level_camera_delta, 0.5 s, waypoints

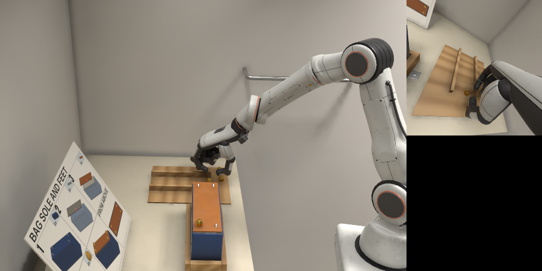R 62 835 1382, 0 100 1, -95 0 33, 13, tips 25 42 154, 25 91 156, 9 62 105, -14 57 94, -30 56 84. Base. Camera 862, 2 45 89, 100 -4 0

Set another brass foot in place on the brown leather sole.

R496501506499490501499t499500500i500499500m500500500r500500500l500500499 B500500500
